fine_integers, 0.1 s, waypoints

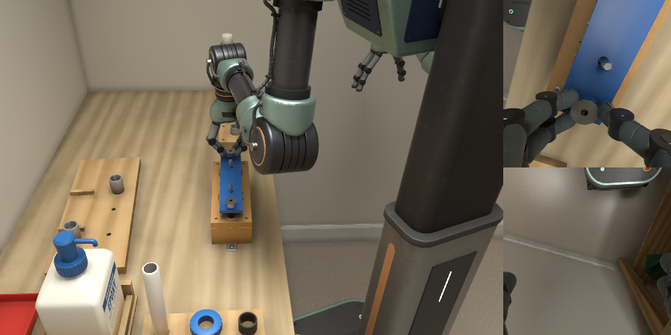R 395 -212 188, 0 0 -100, 0 100 0, 126, tips 0 -75 146, 12 74 147, -12 74 147. L 320 267 116, 0 0 -100, 0 100 0, 16, tips 0 17 146, 12 -16 146, -12 -18 147. Base. Camera -568 579 751, 74 -31 -59, -38 -93 1
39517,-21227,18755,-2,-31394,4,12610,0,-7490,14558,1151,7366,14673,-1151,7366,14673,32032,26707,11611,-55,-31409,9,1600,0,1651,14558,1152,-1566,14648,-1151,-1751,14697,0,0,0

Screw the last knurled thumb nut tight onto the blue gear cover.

39513,-21141,18786,-2,-31394,8,12610,0,-7487,14559,1152,7361,14675,-1152,7361,14675,32158,26822,11561,-4740,-31032,6,118,0,578,14163,1151,-806,14406,-1152,-637,14365,-9,6,2
